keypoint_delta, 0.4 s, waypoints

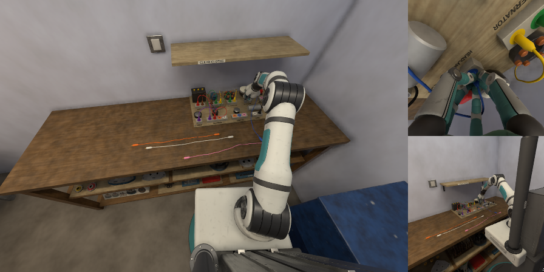R 332 663 836, 0 87 49, 0 -49 87, 6, tips 0 -11 143, 10 -3 148, 7 8 146, -6 9 145, -11 -1 148. Base. Camera 723, 0 81 58, 100 0 0

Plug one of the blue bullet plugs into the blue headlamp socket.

R500503500499505493499495509t500513491i471509474m485479479r515479480l529507475 B500500500
